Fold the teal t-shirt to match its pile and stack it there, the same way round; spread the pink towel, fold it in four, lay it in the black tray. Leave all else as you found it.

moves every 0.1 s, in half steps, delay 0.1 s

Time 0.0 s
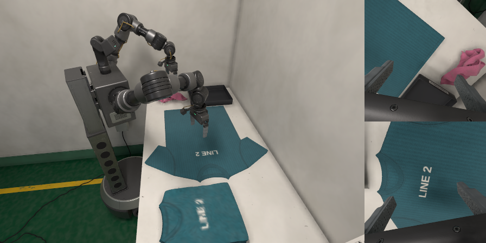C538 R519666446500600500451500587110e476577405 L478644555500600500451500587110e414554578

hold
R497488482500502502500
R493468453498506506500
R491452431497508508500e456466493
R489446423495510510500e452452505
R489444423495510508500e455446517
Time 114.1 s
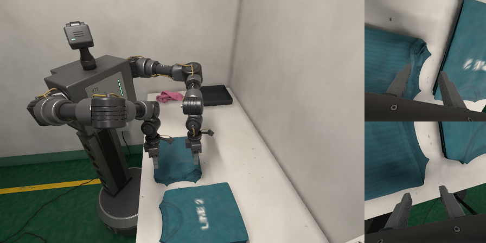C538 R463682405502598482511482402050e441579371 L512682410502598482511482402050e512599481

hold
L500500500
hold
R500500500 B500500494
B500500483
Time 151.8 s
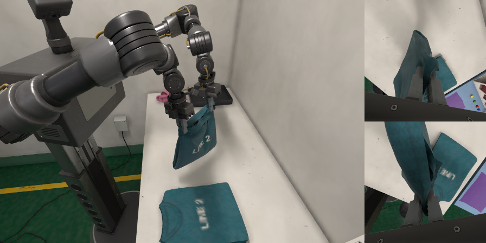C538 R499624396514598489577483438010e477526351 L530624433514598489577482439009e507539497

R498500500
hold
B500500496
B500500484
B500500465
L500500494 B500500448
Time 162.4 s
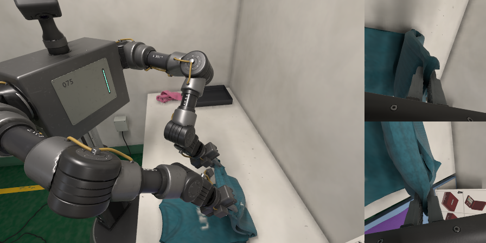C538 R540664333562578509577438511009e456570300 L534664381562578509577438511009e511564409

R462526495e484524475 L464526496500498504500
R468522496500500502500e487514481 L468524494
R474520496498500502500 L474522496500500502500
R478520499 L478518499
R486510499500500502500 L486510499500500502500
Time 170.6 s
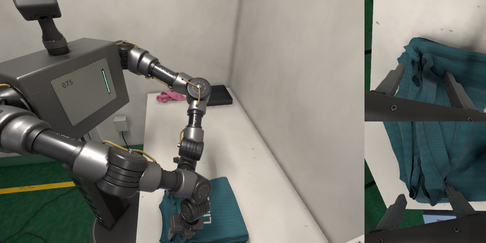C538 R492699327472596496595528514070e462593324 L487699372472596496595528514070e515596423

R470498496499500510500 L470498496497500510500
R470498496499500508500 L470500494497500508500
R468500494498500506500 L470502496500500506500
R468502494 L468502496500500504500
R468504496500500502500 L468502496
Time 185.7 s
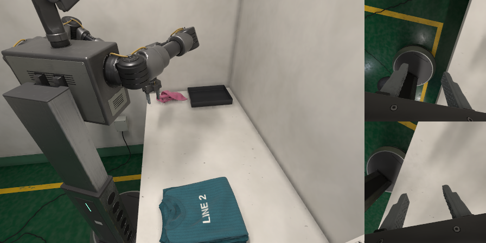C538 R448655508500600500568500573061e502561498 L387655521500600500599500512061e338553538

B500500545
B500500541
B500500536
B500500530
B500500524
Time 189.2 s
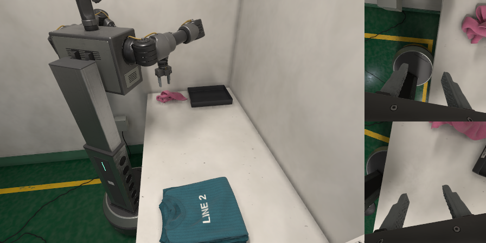C538 R470655556500600500582500558061e521561535 L413655582500600500600500492061e368553608

B500500414
B500500414
B500500416
L500500500 B500500418
R498500500 B500500422
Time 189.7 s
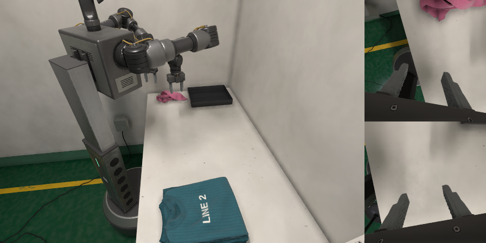C538 R490654528500600500595500530061e532561493 L444655570500600500592500462061e409553609

B500500427
B500500431
B500500438
B500500445
R498500502 L498500502 B500500454
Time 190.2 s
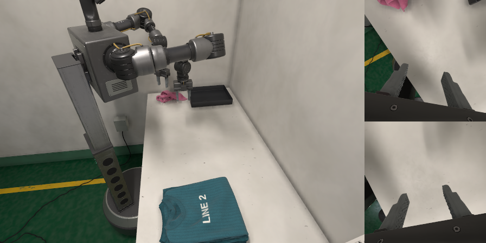C538 R499655503500600500600500507061e532561459 L465655555500600500581500441061e440553600

B500500463
B500500473
L496500502 B500500483
R498498504 L496500502
hold
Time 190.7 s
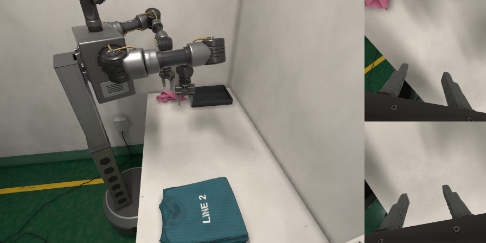C538 R501655493500600500600500498061e530561447 L471655548500600500575500434061e451553596

hold
hold
hold
hold
hold
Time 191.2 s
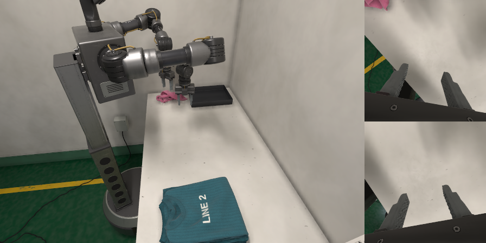C538 R501654494500600500600500498061e530561447 L471655548500600500576500434061e451553596

R500506500e500508500 L500506500e500508500
R500520500e500520500 L500520500e500520500
R500534500e500534500 L500536500e500534500
R500546500e500546500 L500546500e500546500
R500556500e500556502 L500556500e500554500
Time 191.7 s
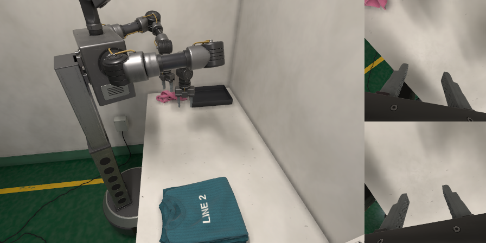C538 R501660494500600500600500498061e530567447 L471661548500600500576500434061e451559596

R500560500e500560502 L500560500e502558500
R500550500e500550502 L500550500e500548498
R500542500e500542500 L500542500e500544500
R498544500e500542500 L498542500e500544500
R498540500e500540500 L498540500e498542500
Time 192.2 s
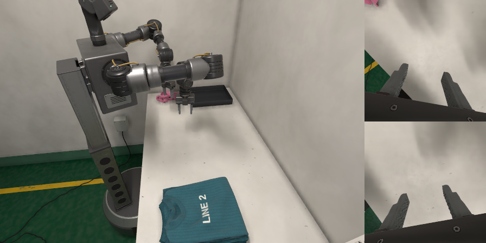C538 R501673494500600500600500498061e530579447 L471673548500600500576500434061e451572596

R500544500e500544500 L500544500e500544500
R500544500e500546500 L500546500e500546500
R500544500e500544500 L500544500e500544500
R500540500e500542500 L500540500e500542500
R500538500e500538500 L500538500e500538500
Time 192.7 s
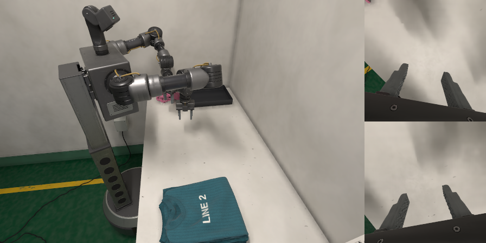C538 R501684494500600500600500498061e530590447 L471684548500600500576500434061e451583596

R500534500e500536500 L500536500e500536500
R500528500e500528500 L500528500e498528500
Re500516498 Le498516498
hold
hold
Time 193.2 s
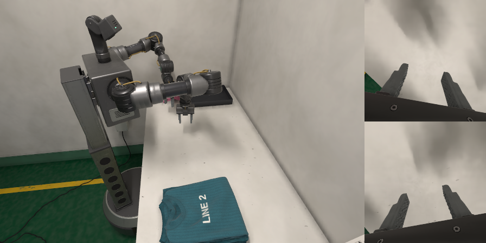C538 R501689494500600500600500498061e530595447 L471690548500600500576500435061e451588596

hold
hold
hold
R500500500500502500500 L500500504
R500500500500506500500 L502498506500502500497
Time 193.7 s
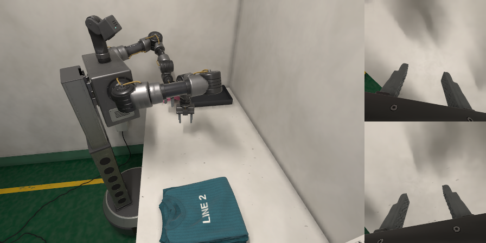C538 R501689494500600500600500498061e530595447 L471690549500600500576500434061e451588596

R500498500500510500500 L503496512500504500500
R500496500500516500497 L505496516500506500500
R502494500500522500500e498484502 L506494524500508500500
R502494500500526500500e495470508 L508492529500508500500
R502492500500528500500 L508490535500510500500
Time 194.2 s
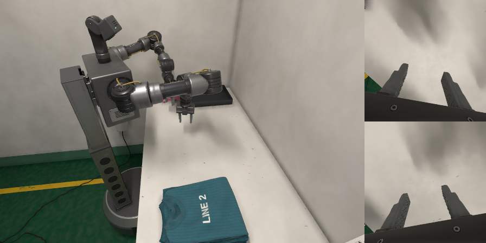C538 R502688494500600500599500483058e530593448 L472688553500600500572500431060e448587599

R502490500500530500500 L508490537500512500493
R502492498500532500500 L509490539500512500500
R504492500500534500497 L512490537500512500500
R504492500500534500500 L512490537500512500500
R502490500500534500500 L509490539500512500495
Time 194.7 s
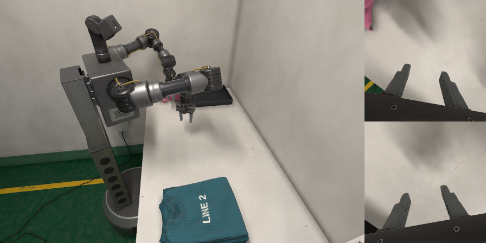C538 R502686494500600500590500457055e530591447 L475686562500600500564500423053e444584604

R502490500500534500500 L511488539500512500500
R502490500500534500500 L509488539500512500500
R504492500500534500500 L512488537500512500500
R502492498500532500496 L511490539500512498496
R502492500500532500500 L512490537500512498500
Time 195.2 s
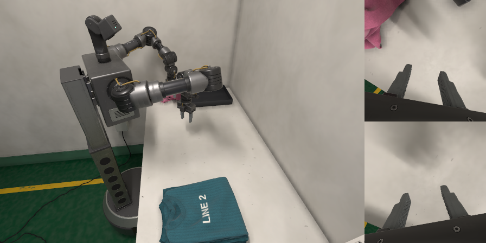C538 R503684494500600500574500433055e530590446 L478683572500600500556500417044e439582608

R502490500500532500495 L509490539500512500500
R502490500500534500500 L510490537500512500500
R502492498500534500500e498490500 L512492537500512500496
R504492500500534500500e498488500 L514492537500512500500
R504492500500532500500e496478502 L516494537500512500500
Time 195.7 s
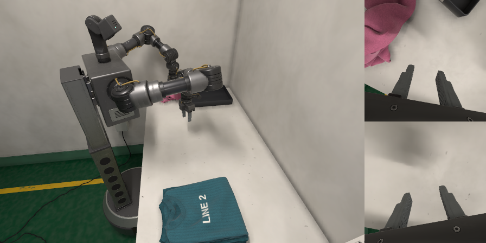C538 R503682494500600500552500414050e530588445 L480681581500600499547500412040e436580610

R504490500500532500497 L516498537500512500500
R502490500500532500500 L516500535502512500497
R502492500500534502500 L518502533502514500500
R502492500500534502500 L520504533500514500500
R504492498500534500500 L520506533500514500500
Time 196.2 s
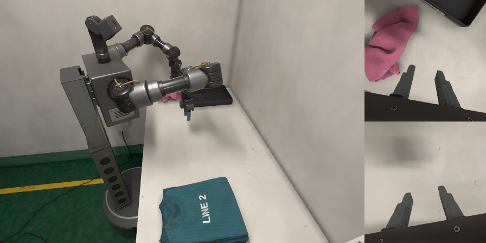C538 R504680494500600500525500403047e530586444 L485681590500600500537500407037e435581611

R502490500500532500497 L520506533500512498500
R502490500500532500500 L522506536500514498500
R502490500498534500500 L522506536500514500496
R502492500498534500500e496480504 L522506534500514500500e508516499
R504492500500534500500e494468506 L522506534500512500495e506526500
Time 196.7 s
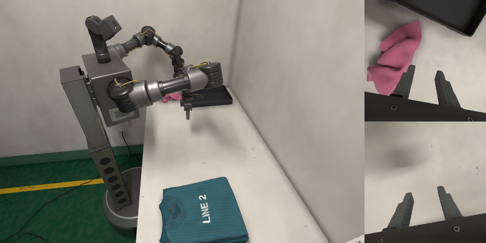C538 R505677494500600500496500400044e529584444 L490682598500600500525500403033e437583610

R504492500500532500500e494474504 L520506533500512500500
R502490500500532500497 L520506533500512500500
R500492500500530500500 L520506531502512498500
R502492498500528500500 L518506527502512498500
R502494498500524500500 L514504523500510500500e506514496
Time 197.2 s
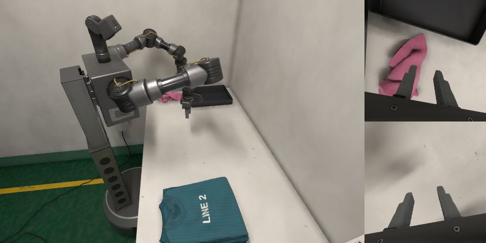C538 R506675494500600500470500405041e529580444 L495684606500600500515500401032e439586609

R502494500500520500500 L511502519500508500500
R500496500500514500500 L507502515
R500496500500508500500 L505502510500504500500
R500498498500504500500 L504502504500502500500
hold
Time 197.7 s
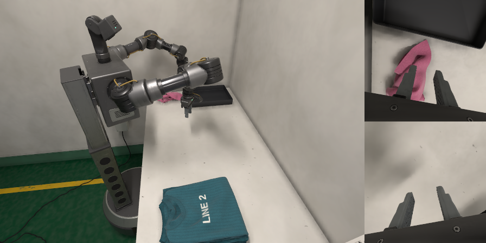C538 R506674494500600500460500408041e529580443 L497685610500600499511499401032e441588608

hold
hold
hold
L502518502500502500497
R500500500 L506536504500504500500e508538499
L508556507500506500500
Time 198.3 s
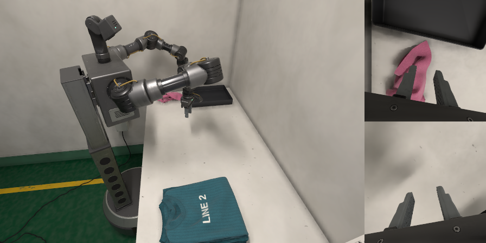C538 R506674494500600500460500409041e529580443 L497688610500600500509500400031e442592607

L511562509500508500497
L509568509500508500500
L510566507500508498500
L506566506502506498500e513558489
L506564504e509564487
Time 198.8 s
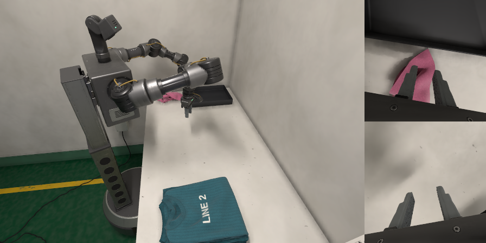C538 R506674494500600500460500409041e529580443 L500704612500600500503500400028e445605604

L502560502500502500500e507556484
L502550502e509536483
L500530500e505520490
hold
hold
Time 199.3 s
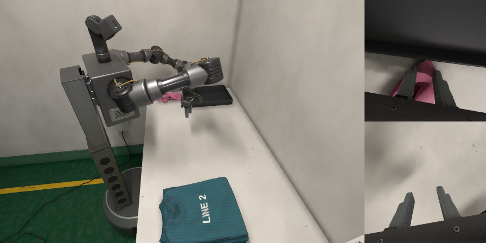C538 R506675494500600500460500409041e529580443 L500714612500600500502500400028e447614601

hold
hold
L502506500
L500512500
L500516500
L498514500
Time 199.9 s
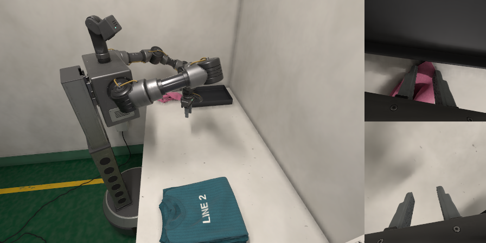C538 R506674494500600500460500409041e529580443 L500716612500600500502500400028e447615600

hold
hold
L500508500
hold
hold
L500508500500500500492
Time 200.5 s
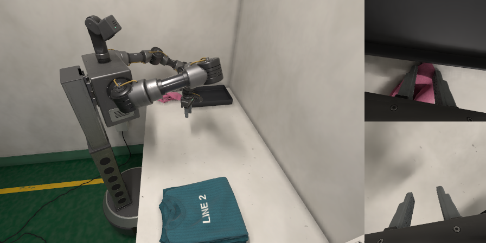C538 R506674494500600500460500409041e529580443 L500716612500600500502500400028e448615600

hold
hold
hold
L498508500500500500496
hold
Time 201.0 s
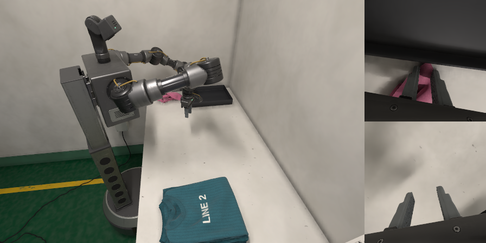C538 R506674494500600500460500409041e529580443 L500716612500600500502500400018e448615600

hold
hold
L498508500500500500494
hold
hold
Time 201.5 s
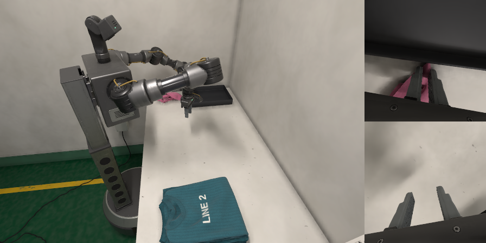C538 R506674494500600500460500409041e529580443 L500716612500600500502500400012e447615600

hold
L498506500498500502494
L498506500498500502494
L498508500500500500500
hold
hold
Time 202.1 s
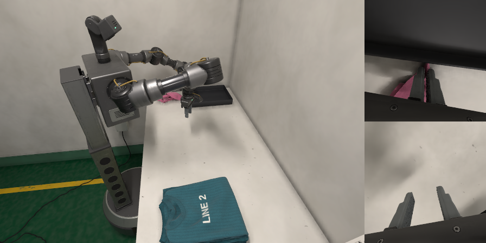C538 R506674494500600500460500409041e529580443 L500716612500600500503500400005e447615600

L498508500500500500490
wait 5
L498506500
hold
hold
L496492500
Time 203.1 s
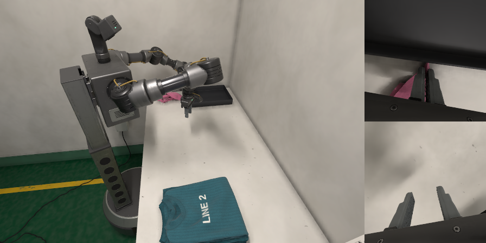C538 R506674494500600500460500409041e529580443 L500716612501600500503500400004e447615601

L492476497
L490458495
L490446493
L490440493
L488442493
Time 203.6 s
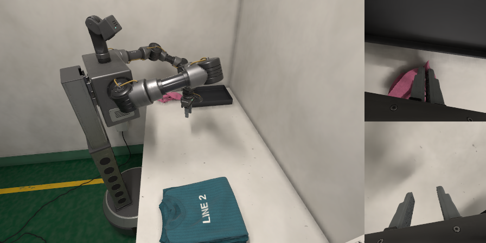C538 R506674494500600500460500409041e529580443 L498706611501600500503500400004e444607606

L490444493
L490444495
L490448495
L490458495
L494476496
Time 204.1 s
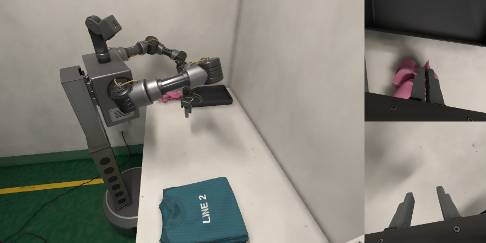C538 R506674494500600500460500409041e529580443 L496693610501600500502500400004e440597610

hold
hold
hold
L500500500
R500500500 L498496498
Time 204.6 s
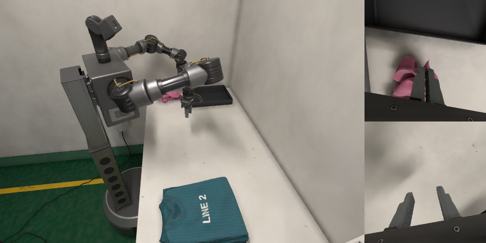C538 R506674494500600500460500409041e529580443 L496692610500600500503500400004e440596610

R502500500502502500500 L496490496
R504500498502506502500 L495482492500500498500
R506500496504508502500 L495472486500500496500
R508500497504510502500 L491460479500500494500
R508500495506514504500 L488448475501500492500
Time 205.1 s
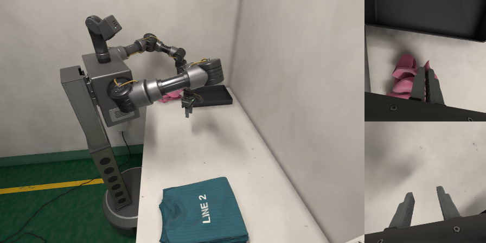C538 R507675493499600502455501411041e529581441 L495687607503600501502500400004e437593612

R510500495508516505500 L484442473501500490500
R512500495508516505500 L486438471501500490500
R514500495508516505500 L486440471501500490500
R514500495508518505500 L486438469501500490500
R514500495508518505500 L486440469501500490500
